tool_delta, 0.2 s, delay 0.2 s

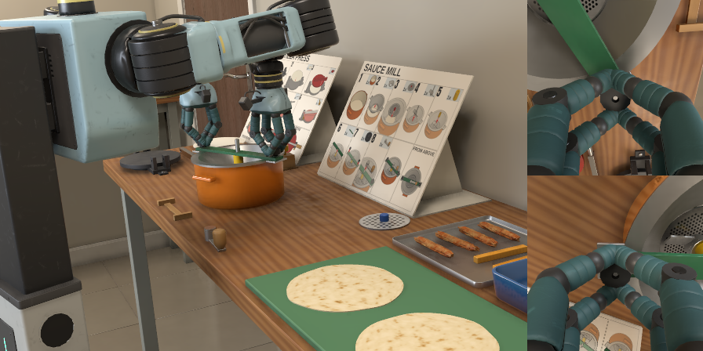R -7 363 1598, 0 100 1, -77 0 64, 0, tips 19 -3 129, 19 3 130, -19 4 131, -19 -3 129. L -173 362 1749, 0 100 0, -95 0 -31, 0, tips 19 1 129, 19 -6 131, -19 -2 129, -19 6 131. Base. Camera 490, -2 25 97, 100 8 0

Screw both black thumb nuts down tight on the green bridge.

R500500499500500529522t499484502i500517502m500516500r500482502 L499500499500500529522t499518503i500486501m500481503r500513501 B500500500
